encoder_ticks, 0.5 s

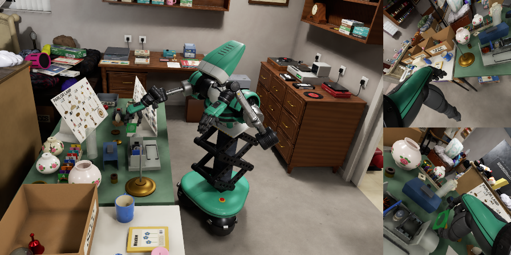R joints 91 18 -56 85 25 -104 59, 673 -93 922, 9 -13 -99, 94 -32 13, 32, tips 14 14 124, 15 78 126, 7 45 63, -10 42 56, -22 42 51. L joints 79 65 -15 117 74 -111 33, 483 324 1048, 1 0 -100, -100 -1 -1, 96, tips 15 12 123, 21 -106 124, 4 -106 125, -13 -107 122, -28 -104 102. Torso joints 125. Base. Camera 1378 1238 1701, -58 -67 -46, -78 62 8
3086,2252,1411,3020,2331,863,2714,32,14,14,124,15,78,126,7,45,63,-10,42,56,-22,42,51,2945,2782,1883,3377,2887,788,2423,96,15,12,123,21,-106,124,4,-106,125,-13,-107,122,-28,-104,102,125,0,0,2048

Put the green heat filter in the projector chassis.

3124,2146,1328,2934,2313,819,2858,17,15,30,122,16,63,124,7,45,63,-10,42,56,-21,42,50,2948,2782,1883,3377,2888,786,2423,96,15,12,123,21,-106,124,4,-106,125,-13,-107,122,-28,-104,102,124,0,0,2048
